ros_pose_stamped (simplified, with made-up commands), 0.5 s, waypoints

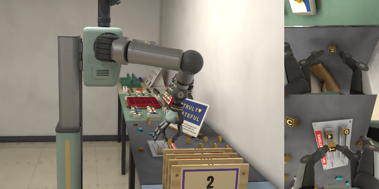R 383 -92 77, -17 0 -99, -99 0 17, 15, tips 0 -16 145, 23 79 145, 0 16 146, -23 79 145. L 589 469 53, -6 1 -100, 99 -9 -6, 38, tips 0 29 145, 23 -103 129, 0 -27 146, -23 -103 129. Base. Camera 52 -1687 611, 11 98 -19, 99 -11 2
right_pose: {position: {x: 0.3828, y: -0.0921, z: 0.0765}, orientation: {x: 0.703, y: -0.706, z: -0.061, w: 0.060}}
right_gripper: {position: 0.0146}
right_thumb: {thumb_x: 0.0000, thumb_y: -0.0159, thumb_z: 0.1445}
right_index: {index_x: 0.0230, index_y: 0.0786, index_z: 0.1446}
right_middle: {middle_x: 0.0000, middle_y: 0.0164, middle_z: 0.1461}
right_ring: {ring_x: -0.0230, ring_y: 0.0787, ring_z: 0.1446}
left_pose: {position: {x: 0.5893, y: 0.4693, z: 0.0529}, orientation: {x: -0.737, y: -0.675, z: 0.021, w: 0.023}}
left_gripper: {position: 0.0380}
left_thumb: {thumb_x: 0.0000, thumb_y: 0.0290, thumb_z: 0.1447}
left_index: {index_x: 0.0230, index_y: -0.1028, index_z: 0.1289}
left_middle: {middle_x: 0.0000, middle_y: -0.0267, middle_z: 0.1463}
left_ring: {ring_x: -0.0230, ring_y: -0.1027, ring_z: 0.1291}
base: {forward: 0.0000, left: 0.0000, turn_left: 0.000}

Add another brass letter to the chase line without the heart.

right_pose: {position: {x: 0.3843, y: -0.0963, z: 0.0565}, orientation: {x: 0.704, y: -0.704, z: -0.065, w: 0.066}}
right_gripper: {position: 0.0001}
right_thumb: {thumb_x: 0.0000, thumb_y: -0.0044, thumb_z: 0.1398}
right_index: {index_x: 0.0230, index_y: 0.0783, index_z: 0.1448}
right_middle: {middle_x: 0.0000, middle_y: -0.0002, middle_z: 0.1397}
right_ring: {ring_x: -0.0230, ring_y: 0.0783, ring_z: 0.1447}
left_pose: {position: {x: 0.5913, y: 0.4691, z: 0.0369}, orientation: {x: -0.740, y: -0.672, z: 0.020, w: 0.023}}
left_gripper: {position: 0.0286}
left_thumb: {thumb_x: 0.0000, thumb_y: 0.0239, thumb_z: 0.1447}
left_index: {index_x: 0.0230, index_y: -0.1036, index_z: 0.1285}
left_middle: {middle_x: 0.0000, middle_y: -0.0215, middle_z: 0.1463}
left_ring: {ring_x: -0.0230, ring_y: -0.1021, ring_z: 0.1291}
base: {forward: -0.0004, left: 0.0004, turn_left: 0.000}
